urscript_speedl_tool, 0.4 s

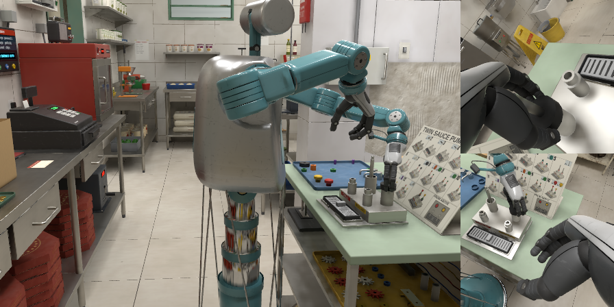R 303 195 1093, -35 83 43, 93 33 14, 40, tips 15 19 125, 21 74 125, 4 74 125. L 518 412 1297, 1 100 -2, 34 1 94, 48, tips 16 -14 124, 24 -77 126, 7 -77 125. Base. Camera 529, 0 23 97, 100 0 0

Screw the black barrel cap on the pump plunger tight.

speedl(in_tool([0.000, 0.000, 0.000, 0.00, 0.00, 0.00]), a=5) # right
rq_move(148) # right
set_thumb([0.000, 0.000, 0.000]) # right
set_index([0.000, 0.000, 0.000]) # right
set_middle([0.000, 0.000, 0.000]) # right
speedl(in_tool([0.000, 0.002, 0.001, 0.01, 0.00, -1.15]), a=5) # left
rq_move(106) # left
set_thumb([-0.002, 0.007, 0.000]) # left
set_index([0.001, -0.013, 0.000]) # left
set_middle([0.000, -0.012, 0.000]) # left
set_base([0.000, 0.000, 0.000])
